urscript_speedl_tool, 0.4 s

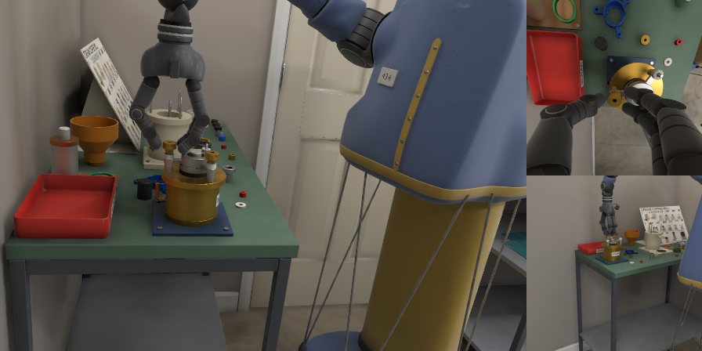R -146 238 818, 1 100 0, 97 -1 23, 28, tips 0 -26 176, 15 25 178, -15 25 178. Camera 400, 4 33 94, 99 -13 0

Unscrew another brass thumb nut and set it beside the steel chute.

speedl(in_tool([0.003, -0.001, 0.000, 0.01, 0.00, 1.85]), a=5)
rq_move(208)
set_thumb([0.000, 0.000, 0.000])
set_index([0.000, 0.000, 0.000])
set_middle([0.000, 0.000, 0.000])
